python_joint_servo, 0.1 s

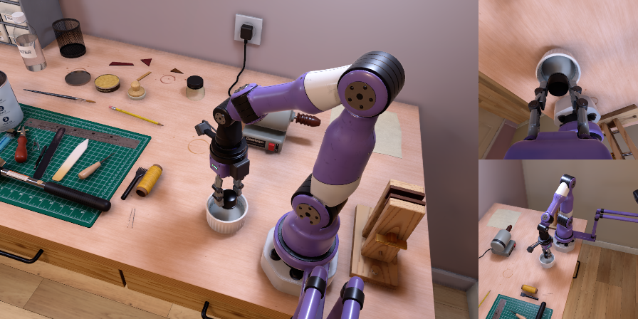R joints 20 -9 141 -2 52 -164, 169 -57 84, -5 4 -100, -57 -82 0, 34. Camera 52 415 691, 15 -68 -72, -96 -28 7
arm.servo_j([0.356, -0.155, 2.456, -0.028, 0.905, -2.864])
arm.gripper.move(0.034)

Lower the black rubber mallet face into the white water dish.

arm.servo_j([0.356, -0.146, 2.461, -0.028, 0.889, -2.865])
arm.gripper.move(0.024)
